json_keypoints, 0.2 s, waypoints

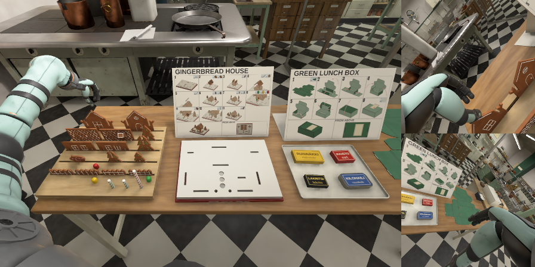R 396 -382 1276, -1 1 -100, 91 -42 -1, 81, tips 13 -10 103, 18 89 104, 3 90 105. L 498 646 1050, -1 0 -100, -97 -26 1, 22, tips 13 -22 105, 18 -56 106, 4 -56 105. Base. Camera 85 31 1485, 65 27 -71, 37 -93 -1
{"right": {"points": [396.8, -383.2, 1395.5, 349.9, -361.3, 1276.2, 441.2, -403.6, 1274.9], "thumb": [12.7, -10.4, 103.3], "index": [17.8, 89.0, 104.3], "middle": [3.4, 89.6, 105.3]}, "left": {"points": [498.9, 647.0, 1169.9, 478.0, 641.1, 1050.1, 518.6, 651.8, 1049.8], "thumb": [12.8, -21.7, 104.6], "index": [17.7, -56.3, 105.6], "middle": [3.6, -56.4, 105.2]}, "base": [0.0, 0.0, 0.000]}

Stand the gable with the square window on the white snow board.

{"right": {"points": [396.9, -382.9, 1396.5, 350.4, -361.3, 1276.9, 441.5, -404.0, 1276.1], "thumb": [12.6, -10.3, 103.3]}, "left": {"points": [495.8, 680.6, 1154.9, 474.8, 673.7, 1035.1, 514.5, 688.1, 1034.8], "thumb": [12.8, -21.9, 104.6], "index": [17.7, -56.3, 105.7], "middle": [3.6, -56.3, 105.2]}, "base": [-0.2, 0.1, 0.000]}
